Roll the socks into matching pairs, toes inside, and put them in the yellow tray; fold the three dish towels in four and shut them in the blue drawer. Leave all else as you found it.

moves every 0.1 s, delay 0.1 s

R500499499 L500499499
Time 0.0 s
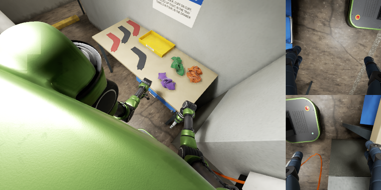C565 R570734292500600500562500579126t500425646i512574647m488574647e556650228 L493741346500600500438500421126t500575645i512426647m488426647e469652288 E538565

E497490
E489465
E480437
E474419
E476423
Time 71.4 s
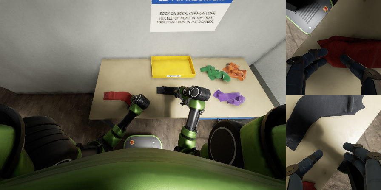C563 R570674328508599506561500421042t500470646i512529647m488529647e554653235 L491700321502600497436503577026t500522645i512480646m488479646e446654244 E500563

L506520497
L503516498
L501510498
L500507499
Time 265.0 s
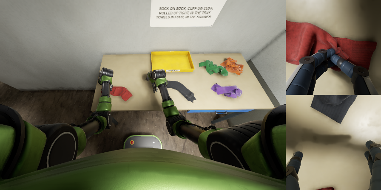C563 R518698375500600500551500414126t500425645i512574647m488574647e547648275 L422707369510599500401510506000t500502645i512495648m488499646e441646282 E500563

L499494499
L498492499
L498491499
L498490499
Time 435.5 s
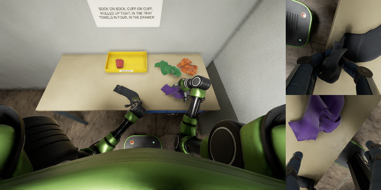C563 R568677344500600500561500421126t500425645i512574647m488574646e556656254 L486703326497599512479487597000t500508645i512493647m488493647e435655236 E500563

L498497510479499496500
L498497510479500496500
L497498510479500496500
L497499510480499495500
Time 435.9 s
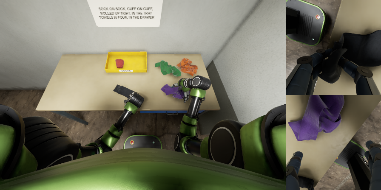C563 R568677344500600500561500421126t500425645i512574647m488574646e556656254 L486702329502599490478510597000t500508645i512493647m488493647e442656244 E500563

L497500510480499495500
L497501510480499495500
L497502510479499495500
L497503511479499495500
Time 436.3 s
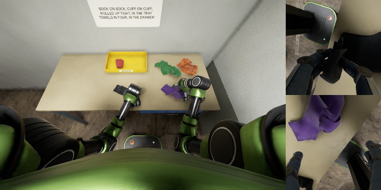C563 R568677343500600500561500421126t500425645i512574647m488574646e556656254 L485702332507595469478532592000t500508645i512493647m488493647e448656254 E500563

L497503511479499495500
L497504511480499495500
L497504510480499495500
L497505509480499495500
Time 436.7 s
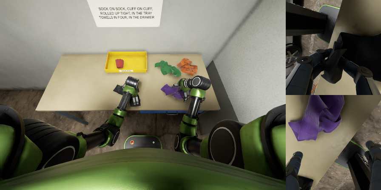C563 R568677343500600500561500421126t500425645i512574647m488574646e556656254 L485703335513585449479553582000t500508645i512492647m488493647e451654266 E500563

L497505509480499495500
L497506508481499495500
L498506508482499495500
L498506506485500496500
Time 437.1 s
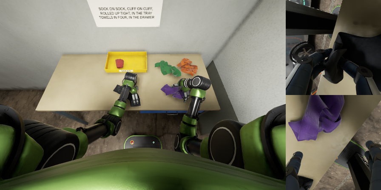C563 R568677343500600500561500421126t500425645i512574647m488574646e556656254 L484705337518571432482570569000t500508645i512492647m488493647e453650278 E500563

L498504505488500497500
L499503502493500498500
L499501501
hold
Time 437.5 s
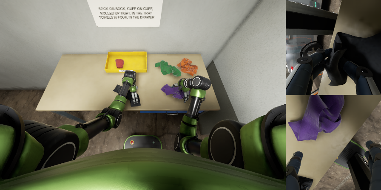C563 R568677343500600500561500421126t500425645i512574647m488574646e556656253 L484706338520561423484579559000t500508645i512492648m488493647e454646287 E500563

hold
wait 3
L499499500
L499500502
L498500504
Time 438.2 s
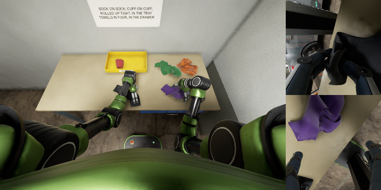C563 R568677343500600500561500421126t500425645i512574647m488574646e556656253 L484706339520561423484579559000t500508645i512492648m488493647e454646288 E500563

L498500506
L498500507
L498500507
L498500506
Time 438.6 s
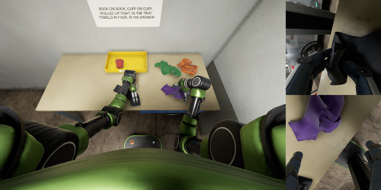C563 R568677343500600500561500421126t500425645i512574647m488574646e556656253 L483707341520561423484579559000t500508645i512492648m488493647e454645290 E500563

L499500504
L499500502
hold
hold
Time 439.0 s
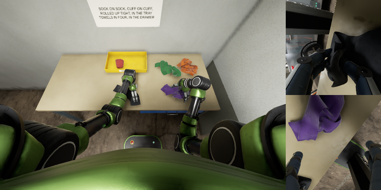C563 R568677343500600500561500421126t500425645i512574647m488574646e556656253 L483707342520561423484579559000t500508645i512492648m488493647e455644292 E500563

hold
L499499500506500501500t500480489i500517491m500517491
L500499499512500503500t500494496i500504496m500503496
L500499499518501505500t500511500i500489499m500488499
L500498498520501505500t500518501i500484499m500483500
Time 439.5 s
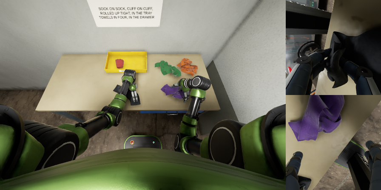C563 R568677343500600500561500421126t500425645i512574647m488574646e556656253 L483707343519566427483575564000t500508644i512491647m488492646e454645289 E500563

L500497498521501505500t500520502i500483500m500482501
L500497498521501505500t500512501i500489500m500490500
L500498498521501505500t500505500i500496500
L499498498521501505500
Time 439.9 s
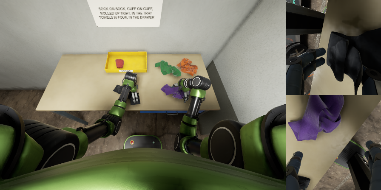C563 R568677343500600500561500421126t500425645i512574647m488574646e556656254 L483707343513583446480555581033t500525645i512475646m488475646e453651276 E500563

L500498498521501505500i500501500m500501500
L500498498521501505500
L500499499519501504500
L499500500516501504500t500499500
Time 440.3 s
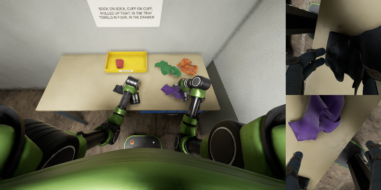C563 R568677343500600500561500421126t500425645i512574647m488574646e556656254 L483707343509593463478538590034t500526645i512475646m488476646e452653268 E500563

L499500501513501503500
L499500501512501503500
L499500502512501502500
L500500501512501502500
